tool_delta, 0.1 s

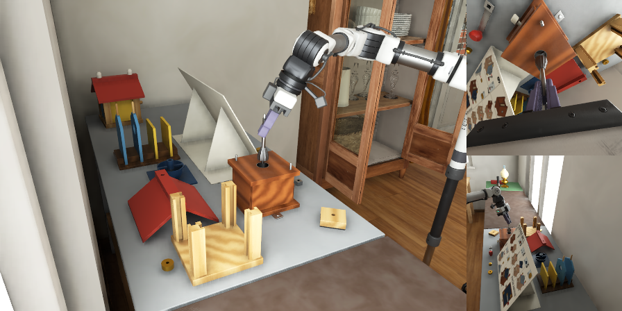R 76 326 847, -44 90 4, -10 0 -100, 10. Base. Camera 1288, 0 42 91, 100 0 0

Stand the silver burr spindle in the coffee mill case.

R506500512500500500491
